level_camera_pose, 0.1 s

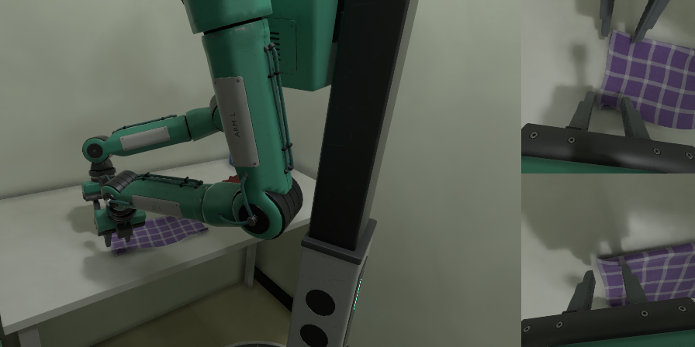R -386 564 911, 13 97 -19, 82 0 57, 38. L -328 560 817, -26 89 38, 83 0 56, 38. Base. Camera 603, 3 38 92, 100 -9 0
R403641478513597481582500557038 L418640454474589538583500556038 B500500500

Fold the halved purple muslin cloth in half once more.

R403642477513597481582500557038 L418642455
